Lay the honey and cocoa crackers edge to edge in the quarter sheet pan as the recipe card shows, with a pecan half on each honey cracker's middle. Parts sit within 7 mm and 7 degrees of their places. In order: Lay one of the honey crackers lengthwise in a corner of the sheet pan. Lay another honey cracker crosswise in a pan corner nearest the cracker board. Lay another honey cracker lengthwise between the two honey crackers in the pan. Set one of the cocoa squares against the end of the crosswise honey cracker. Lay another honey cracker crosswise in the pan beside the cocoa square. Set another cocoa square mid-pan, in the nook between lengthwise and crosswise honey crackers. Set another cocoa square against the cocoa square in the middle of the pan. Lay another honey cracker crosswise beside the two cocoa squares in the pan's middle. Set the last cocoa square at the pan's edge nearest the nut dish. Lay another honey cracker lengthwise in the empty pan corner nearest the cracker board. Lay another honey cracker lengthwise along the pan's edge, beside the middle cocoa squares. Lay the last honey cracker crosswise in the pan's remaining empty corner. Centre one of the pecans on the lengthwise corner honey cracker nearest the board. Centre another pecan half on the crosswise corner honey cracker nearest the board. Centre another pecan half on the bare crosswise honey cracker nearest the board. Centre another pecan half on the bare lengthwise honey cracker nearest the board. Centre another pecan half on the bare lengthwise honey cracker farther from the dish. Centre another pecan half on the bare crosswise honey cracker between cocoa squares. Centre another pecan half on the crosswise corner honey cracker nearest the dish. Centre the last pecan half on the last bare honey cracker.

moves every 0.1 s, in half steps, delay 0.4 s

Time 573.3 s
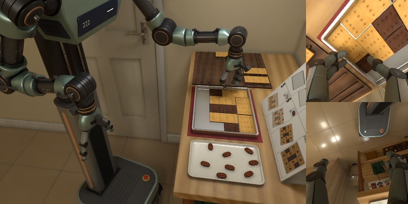C539 R443661400500600500545500589126t500425646i512574647m488574647e371610433 L584668489500600500418500443046t500532645i512469646m488469646e510612518

L517498608500464500500
L519498609500462500500
L518500606500462500500
L518502603501464498500
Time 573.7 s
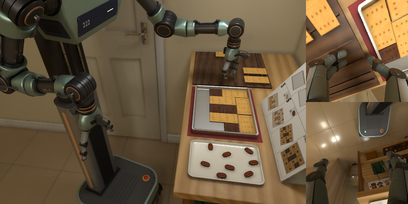C539 R443661400500600500545500589126t500425646i512574647m488574647e371610433 L588668512500600500436500423046t500532645i512469646m488469646e512609535

L517502598501462498500
L513500582500464500500
L507498559500470500500
L503498534501480498500
